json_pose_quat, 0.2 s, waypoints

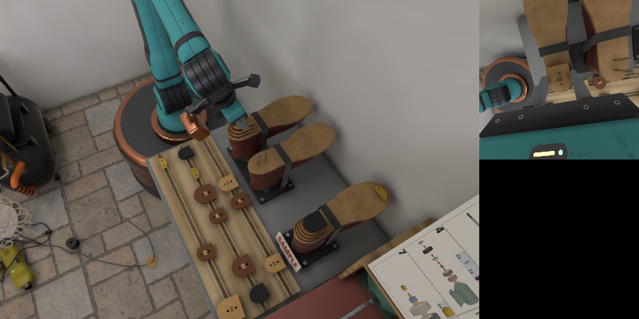R 540 -11 978, 6 35 -93, 98 -17 0, 44. Camera 982 -348 1707, -40 31 -86, 61 79 0
{"arm": {"position": [0.540, -0.011, 0.978], "rotation": [0.118, -0.753, -0.632, -0.139], "gripper": 0.044}}

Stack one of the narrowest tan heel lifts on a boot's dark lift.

{"arm": {"position": [0.540, -0.011, 0.975], "gripper": 0.059}}
